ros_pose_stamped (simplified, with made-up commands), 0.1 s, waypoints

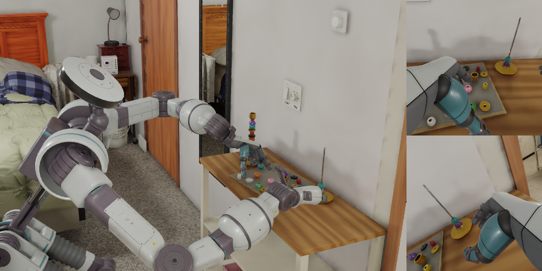R 941 -106 900, 14 85 -50, 99 -16 -1, 59, tips 22 19 153, 30 98 155, 6 98 154. L 796 110 914, 25 -44 -87, -87 -50 0, 84, tips 21 13 152, 21 -128 153, 8 -54 93. Base. Camera 370 -1829 1787, 10 93 -34, 99 -10 0
right_pose: {position: {x: 0.9409, y: -0.1061, z: 0.8999}, orientation: {x: -0.662, y: -0.559, z: -0.378, w: 0.326}}
right_gripper: {position: 0.0587}
right_thumb: {thumb_x: 0.0216, thumb_y: 0.0186, thumb_z: 0.1532}
right_index: {index_x: 0.0297, index_y: 0.0976, index_z: 0.1548}
right_middle: {middle_x: 0.0059, middle_y: 0.0979, middle_z: 0.1543}
left_pose: {position: {x: 0.7963, y: 0.1102, z: 0.9137}, orientation: {x: 0.836, y: -0.484, z: 0.224, w: 0.131}}
left_gripper: {position: 0.0842}
left_thumb: {thumb_x: 0.0212, thumb_y: 0.0135, thumb_z: 0.1519}
left_index: {index_x: 0.0215, index_y: -0.1280, index_z: 0.1533}
left_middle: {middle_x: 0.0083, middle_y: -0.0543, middle_z: 0.0925}
base: {forward: 0.0000, left: 0.0000, turn_left: 0.000}

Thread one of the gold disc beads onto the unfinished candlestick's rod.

right_pose: {position: {x: 0.9406, y: -0.1070, z: 0.8999}, orientation: {x: -0.664, y: -0.559, z: -0.376, w: 0.324}}
right_gripper: {position: 0.0583}
right_thumb: {thumb_x: 0.0217, thumb_y: 0.0185, thumb_z: 0.1532}
right_index: {index_x: 0.0297, index_y: 0.0974, index_z: 0.1548}
right_middle: {middle_x: 0.0059, middle_y: 0.0984, middle_z: 0.1545}
left_pose: {position: {x: 0.7987, y: 0.1102, z: 0.9117}, orientation: {x: 0.823, y: -0.507, z: 0.216, w: 0.139}}
left_gripper: {position: 0.0744}
left_thumb: {thumb_x: 0.0212, thumb_y: 0.0060, thumb_z: 0.1529}
left_index: {index_x: 0.0215, index_y: -0.1245, index_z: 0.1538}
left_middle: {middle_x: 0.0080, middle_y: -0.0545, middle_z: 0.0909}
base: {forward: -0.0001, left: 0.0003, turn_left: 0.001}
